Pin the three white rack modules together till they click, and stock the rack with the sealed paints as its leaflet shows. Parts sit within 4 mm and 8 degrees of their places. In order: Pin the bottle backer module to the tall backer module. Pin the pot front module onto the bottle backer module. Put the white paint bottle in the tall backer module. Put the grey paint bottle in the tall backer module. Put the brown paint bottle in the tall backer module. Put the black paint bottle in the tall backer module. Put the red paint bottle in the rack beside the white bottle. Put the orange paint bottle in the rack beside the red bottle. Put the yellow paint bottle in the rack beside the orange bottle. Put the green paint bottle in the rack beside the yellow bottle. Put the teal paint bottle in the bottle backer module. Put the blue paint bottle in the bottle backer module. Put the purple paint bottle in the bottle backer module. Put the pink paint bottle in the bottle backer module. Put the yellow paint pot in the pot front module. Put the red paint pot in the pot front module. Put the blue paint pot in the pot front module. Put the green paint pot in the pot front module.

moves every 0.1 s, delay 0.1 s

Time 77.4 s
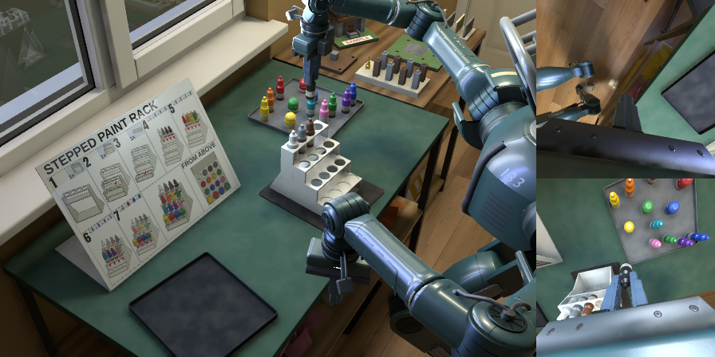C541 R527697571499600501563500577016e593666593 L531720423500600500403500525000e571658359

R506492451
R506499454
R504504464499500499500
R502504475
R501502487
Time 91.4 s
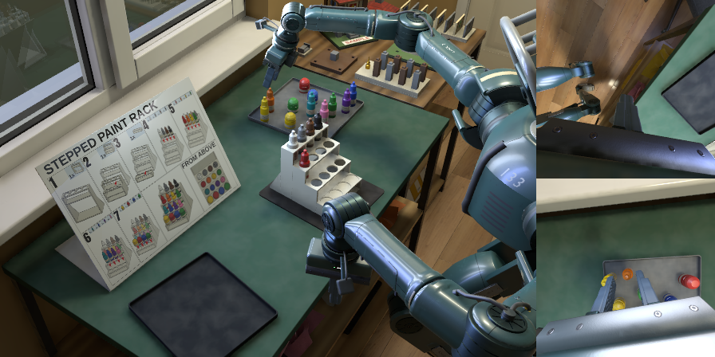C541 R500724613473595512541500591036e589673592 L531720423500600500403500525000e571658359

R499514499
R500520499
R500522500
R500517500500500500464
R500508500
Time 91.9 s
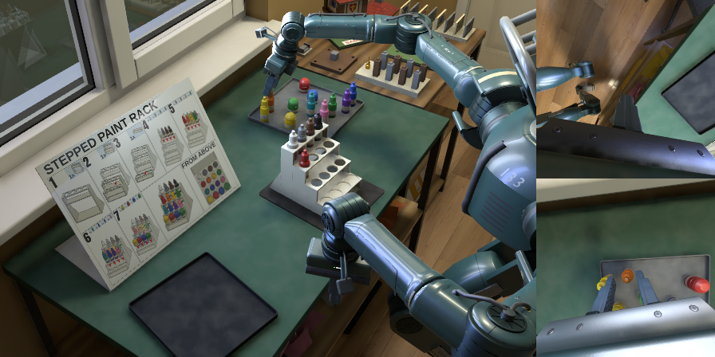C541 R500732613473595512541500591035e589676593 L531720423500600500403500525000e571658359

R500503499
R500501500
hold
hold
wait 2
R500489500
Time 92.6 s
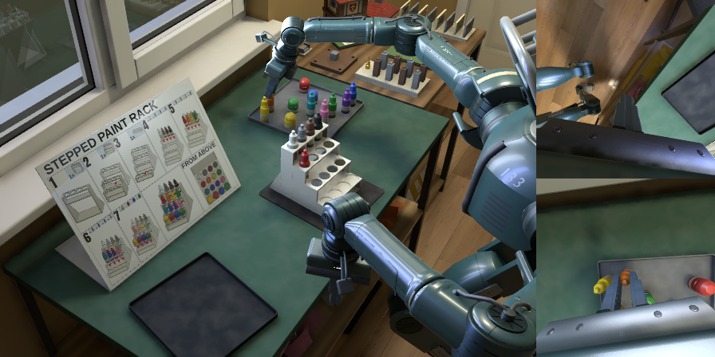C541 R500733613473595512541500591016e589676593 L531720423500600500403500525000e571658359

R501475499
R502461493500501500500
R504454487
R507455477500502499500e506484500
R511460468500503499500
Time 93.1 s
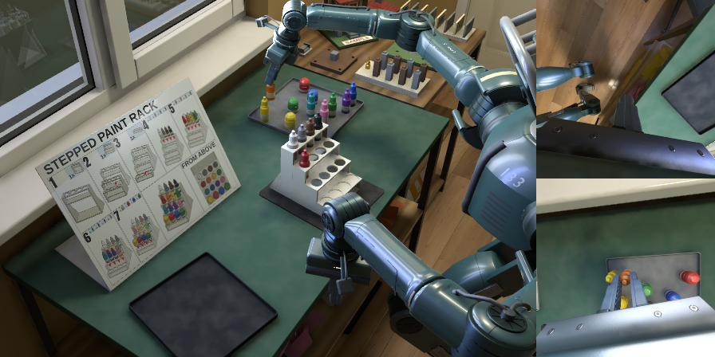C541 R501716609473595513542500591016e591670593 L531720423500600500403500525000e571658359

R513467460500503500500
R514475456500504500500
R515478453499504499500
R515478451499504499500
R515478452499504499500
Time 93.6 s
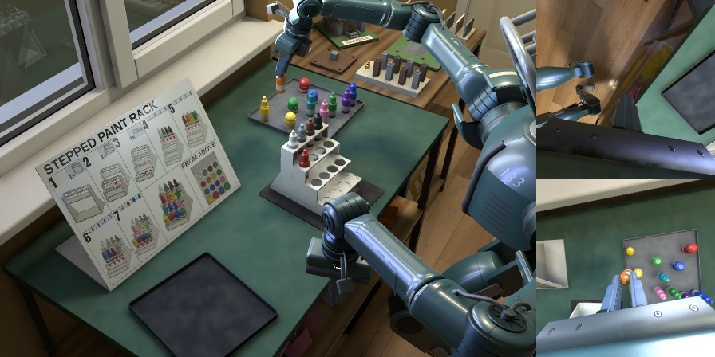C541 R509700586474595515549500587016e594667594 L531720423500600500403500525000e571658359

R515478452500504499500e494488495
R515478452500504500500e492484493
R514478452499504500500e490483491
R514478452499504499500
R515480452500504499500
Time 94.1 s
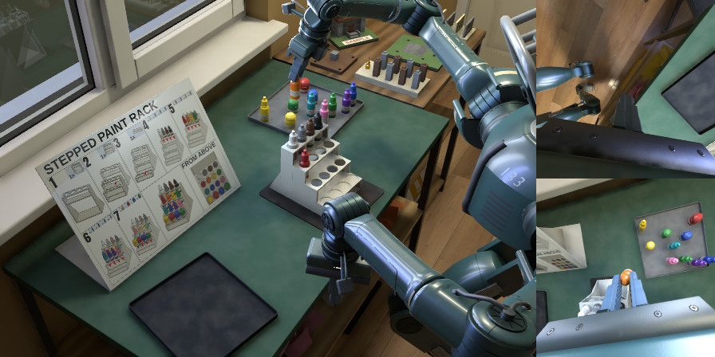C541 R517687560475595517556500583016e589659589 L531720423500600500403500525000e570658359

R516486451500504499500
R516494450499504499500
R514508452499504500500e485488485
R513522457500503500500e486492487
R510535469500502499500e488502492
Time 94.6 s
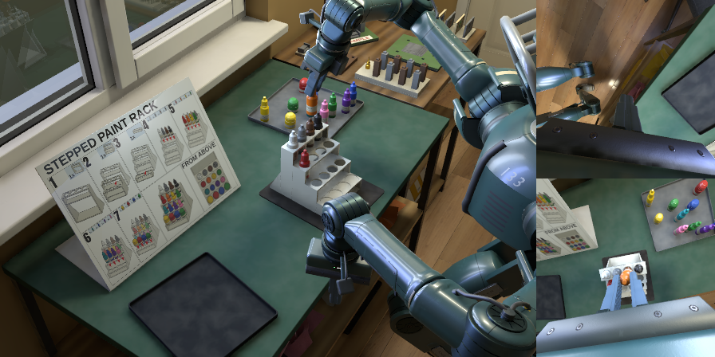C541 R525685534476595519562500578016e580652581 L531720423500600500403500525000e570658359

R506543481499502499500e490510497
R502539491e494512501
R501527497e498509503
R501514500
R500504500
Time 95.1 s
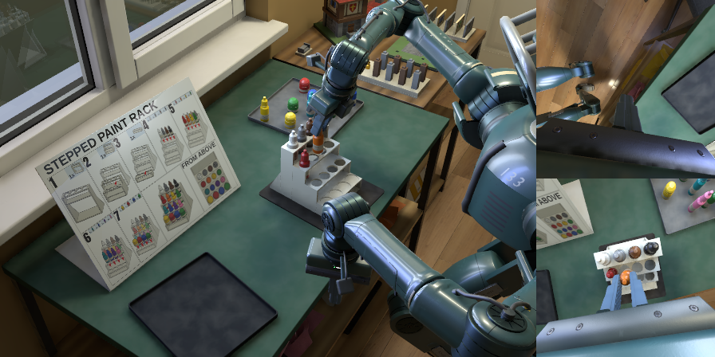C541 R527703527477596519564500577016e577656581 L531720423500600500403500525000e570658359

hold
hold
R495500499
R491501499
R493505499
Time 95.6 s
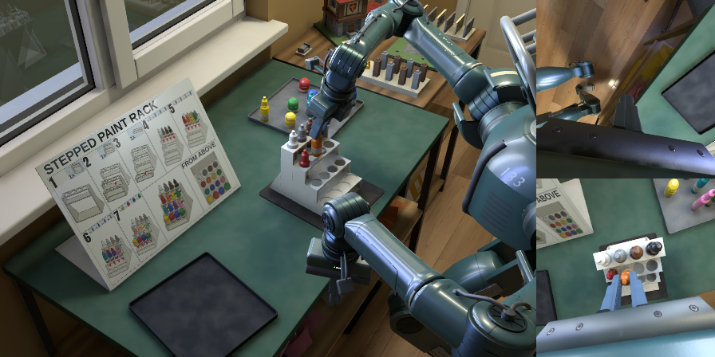C541 R525704526478596519564500577016e576656580 L531720423500600500403500525000e570658359

R497510499
R499514500
R500518500
R500519500
R500518500
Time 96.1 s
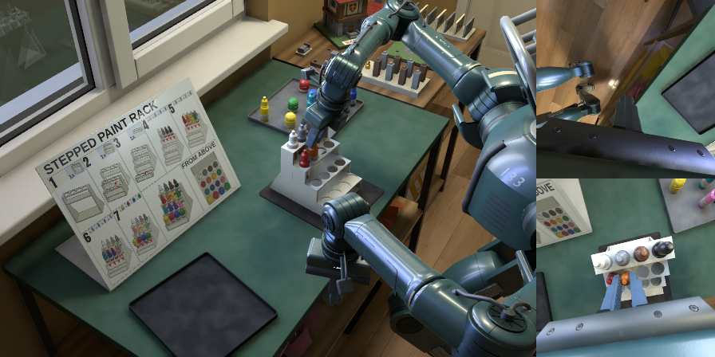C541 R525712526478596519564500577016e575659580 L531720423500600500403500525000e570658359

R500512500
R501506500
hold
hold
hold
R499500500500500500510
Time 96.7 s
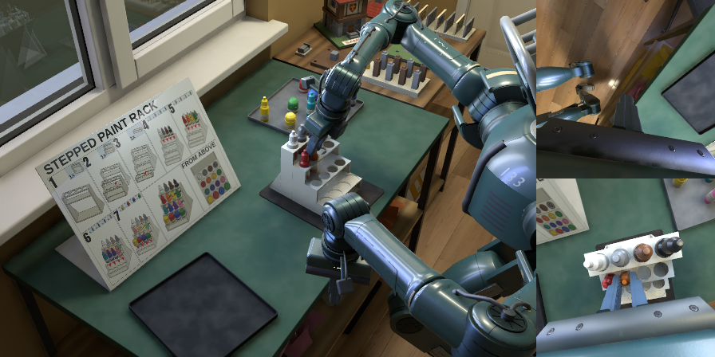C541 R525715526477596519564500577016e575661581 L531720423500600500403500525000e570658359

R499500500500500500507
R500500500
hold
R500493500
R500482500
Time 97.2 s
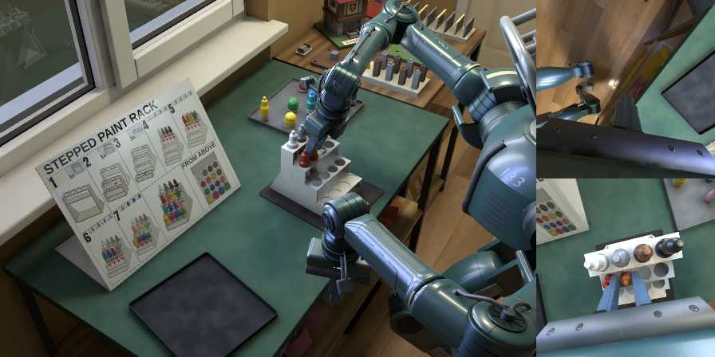C541 R525714526477596519564500577023e575661581 L531720423500600500403500525000e570658359

R500469502e505487499
R498459507499500499500e507484499
R494460517498500498500
R488472531497500496500
R485489542495500494500
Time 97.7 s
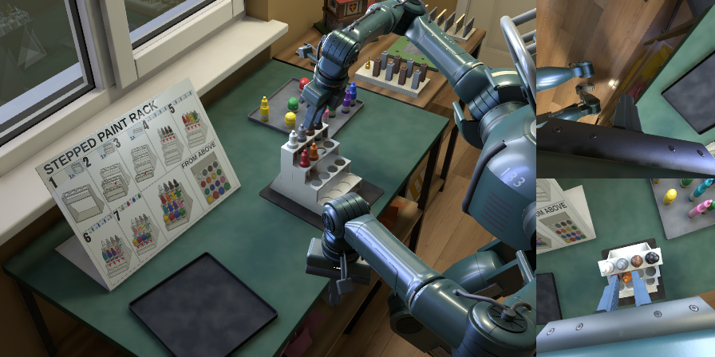C541 R522696534481597516564500577023e579656582 L531720423500600500403500525000e570658359

R483501547495500494500
R483511547495500494500
R483519546495500494500e507511508
R483523545495500494500
R483524545496500495500
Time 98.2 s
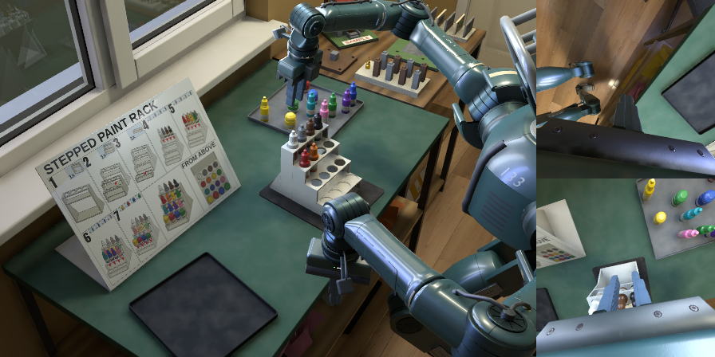C541 R513702559493600505563500577023e583663587 L531720423500600500403500525000e570658359

R483525545496500495513
R483524544497500496500
R483524544498500497500
R482524545
R482524545e485507491
